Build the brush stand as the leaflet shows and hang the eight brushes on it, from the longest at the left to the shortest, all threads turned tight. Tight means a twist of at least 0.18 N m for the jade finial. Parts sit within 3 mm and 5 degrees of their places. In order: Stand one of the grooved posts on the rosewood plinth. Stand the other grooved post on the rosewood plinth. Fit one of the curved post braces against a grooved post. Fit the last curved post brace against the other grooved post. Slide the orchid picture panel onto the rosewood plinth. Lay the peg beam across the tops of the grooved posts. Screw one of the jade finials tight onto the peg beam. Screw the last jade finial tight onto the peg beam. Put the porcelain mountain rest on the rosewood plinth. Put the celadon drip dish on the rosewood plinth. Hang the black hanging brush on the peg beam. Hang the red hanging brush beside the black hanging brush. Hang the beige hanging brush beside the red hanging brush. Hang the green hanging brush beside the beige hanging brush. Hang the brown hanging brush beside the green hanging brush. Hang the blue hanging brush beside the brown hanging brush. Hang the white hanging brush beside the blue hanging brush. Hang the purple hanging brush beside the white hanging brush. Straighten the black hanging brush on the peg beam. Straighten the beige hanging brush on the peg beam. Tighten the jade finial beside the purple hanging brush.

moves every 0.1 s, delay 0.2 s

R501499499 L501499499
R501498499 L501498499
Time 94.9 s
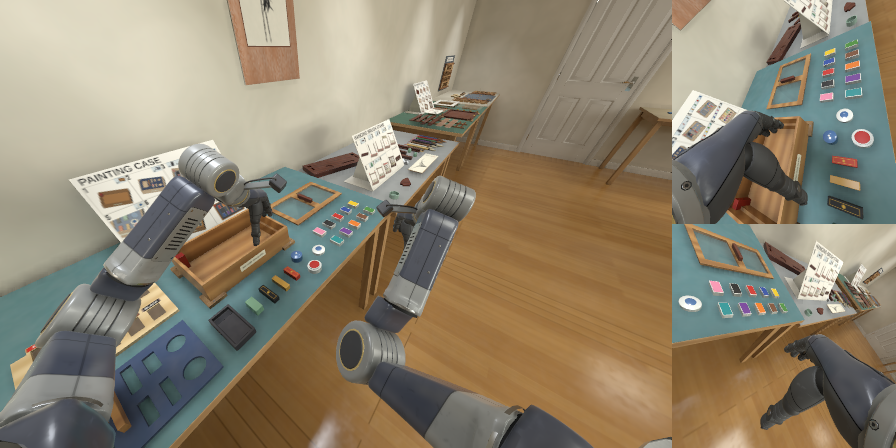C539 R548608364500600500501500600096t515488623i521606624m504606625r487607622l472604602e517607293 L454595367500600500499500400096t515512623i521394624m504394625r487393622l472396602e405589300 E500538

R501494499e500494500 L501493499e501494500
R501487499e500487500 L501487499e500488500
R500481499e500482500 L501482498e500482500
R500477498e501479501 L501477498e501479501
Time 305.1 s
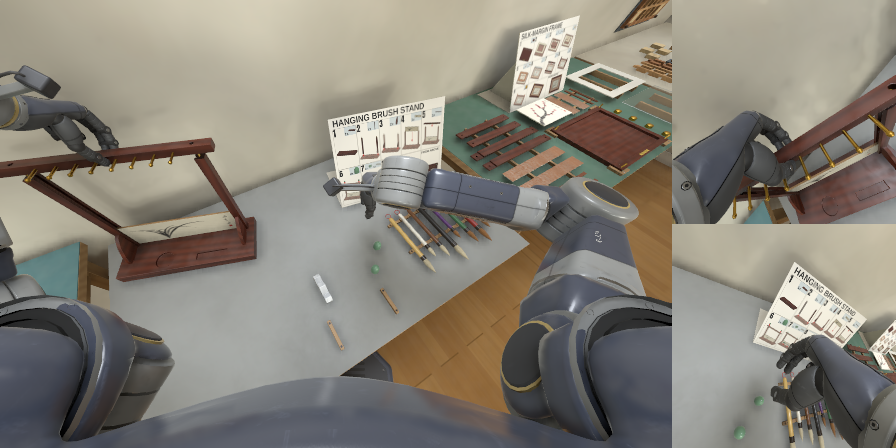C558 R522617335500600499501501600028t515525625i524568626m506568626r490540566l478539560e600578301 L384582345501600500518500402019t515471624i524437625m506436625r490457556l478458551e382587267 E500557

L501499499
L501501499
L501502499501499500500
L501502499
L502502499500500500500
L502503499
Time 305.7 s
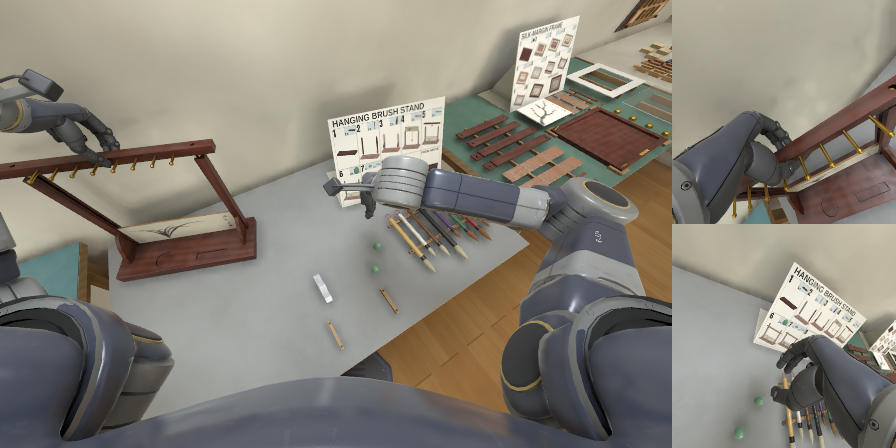C558 R522617335500600499501501600028t515525625i524568626m506568626r490540566l478539560e600578301 L384583345501600501519501402019t515471624i524437625m506436625r490457556l478458551e382588267 E500557

L501503499
L501502498
L501502498
L501501499
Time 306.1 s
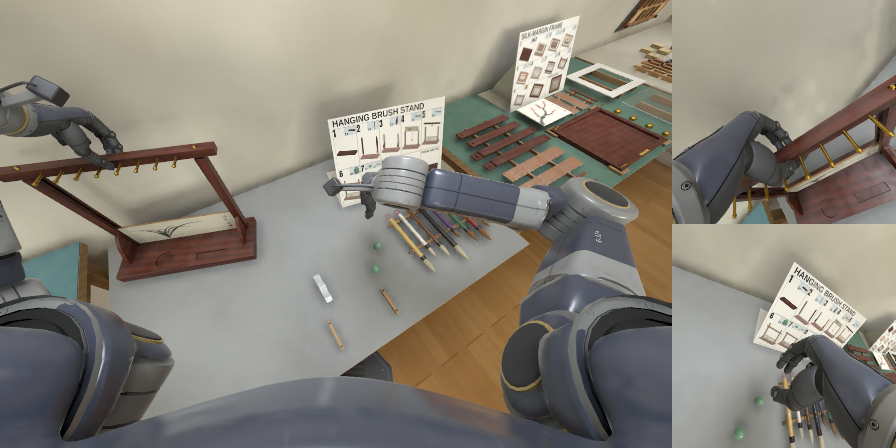C558 R522617335500600499501501600028t515525625i524568626m506568626r490540566l478539560e600578301 L384585345501600501519500402019t515471624i524437625m506436625r490457556l478458551e383590266 E500557

L501500499
hold
Li498508497
hold
Lt501493499i499504499m500503499
Lt501500500i501500500m500501500
Lt500501500i501499500m500498500
L501500499t500502500i500497500m500497500
Lt500503500i500496500m500496500
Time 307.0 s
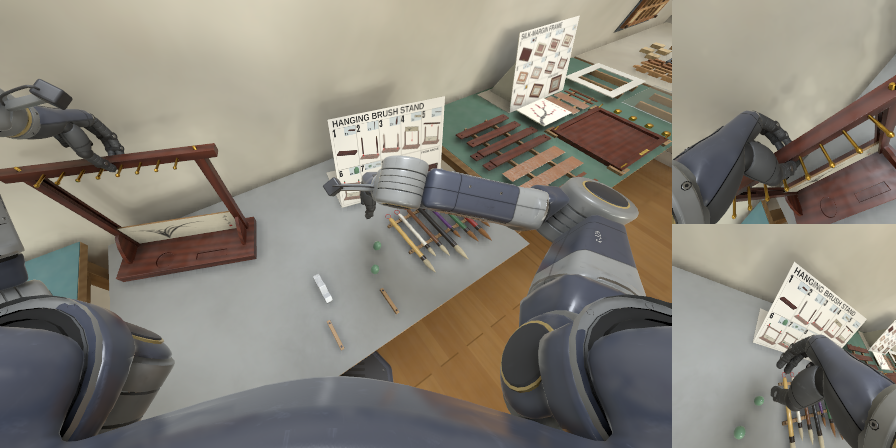C558 R522617335500600499501501600028t515525625i524568626m506568626r490540566l478539560e600578301 L384586345501600500519500402022t515473625i524436625m506436625r490457556l478458551e383590266 E500557

Lt500506500i500493500m500494500r500501502l500501501
Lt500504500m500495500r500501504l501503503
Ll501502505
Lr500501506
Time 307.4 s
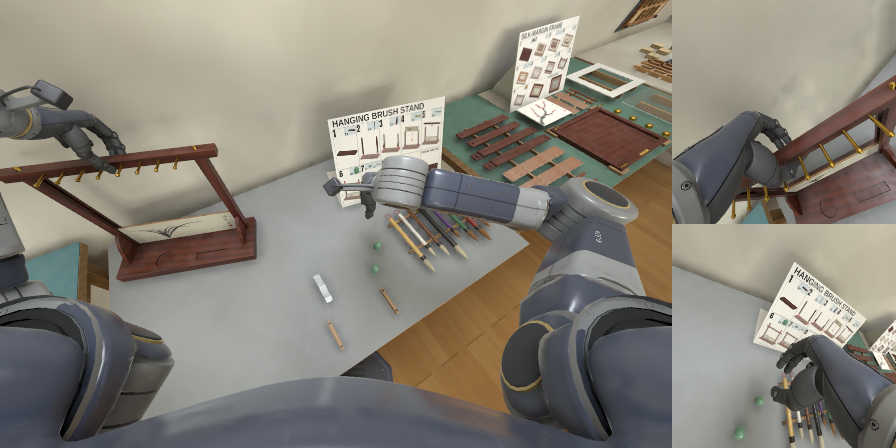C558 R522617335500600499501501600028t515525625i524568626m506568626r490540566l478539560e600578301 L384586345501600500519500402032t515477625i524430625m506430625r490458557l478459552e383590266 E500557

Lr500501505l500500502
R501495499 L501496499t500505500i500496500m500495500r500501505l500500502
R501487499 L501490499r500500502
R501479499 L502484498t500505500i500495500m500495500r500500501l501500502
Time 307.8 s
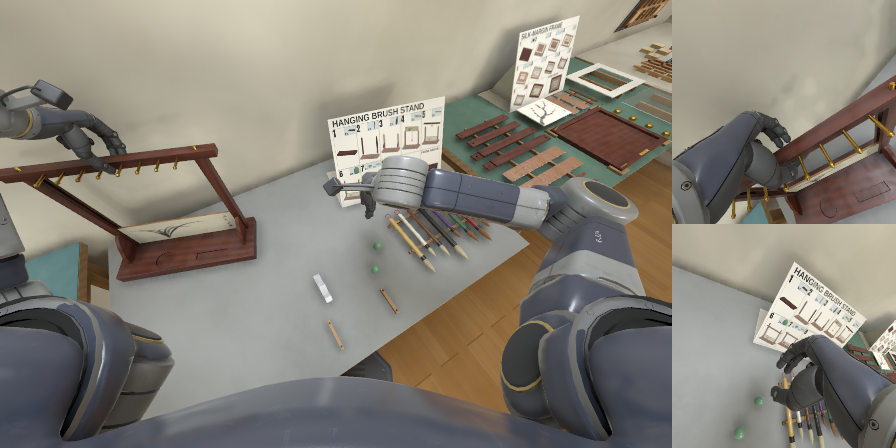C558 R522617335500600499501501600028t515525625i524568626m506568626r490540566l478539560e600578301 L384586345501600500519500402035t515478624i524428625m506428625r490460564l478461556e383590266 E500557

R500474499 L504478497500501500500
R501474499 L509473496501502500500l500500502e492477501
R501477499 L516470493500504500500e489470495
R501483498 L524470489500507500500l500500501e489466492
